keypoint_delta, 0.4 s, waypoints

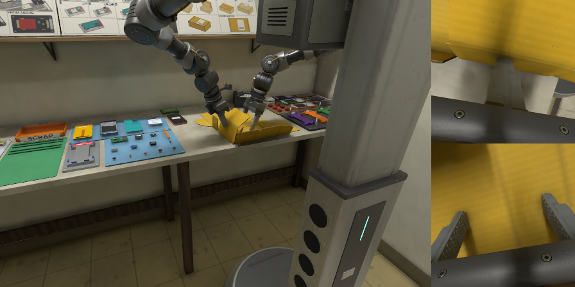R 153 446 1123, -31 94 -13, -38 0 93, 89. L 43 398 1011, 36 92 17, 43 0 -90, 0. Base. Camera 463, 0 44 90, 100 -1 0

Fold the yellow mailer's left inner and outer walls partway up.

R500508499502500496498500504 L456486546503501496499501504 B500500500
